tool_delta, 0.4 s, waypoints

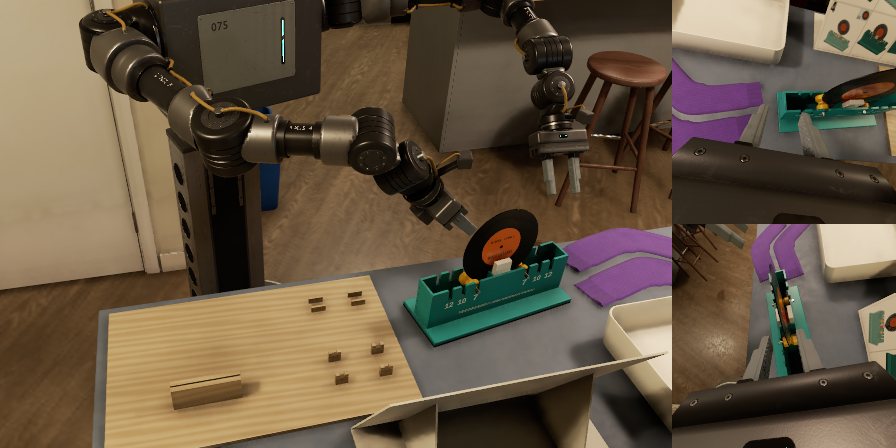R 257 707 942, 65 71 27, 39 -1 -92, 34. L 501 743 1114, 11 74 -66, -99 0 -16, 43. Base. Camera 956, 2 61 79, 100 -3 0

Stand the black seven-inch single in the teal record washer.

R469500423502500500500 L500500500500500501500 B500500500
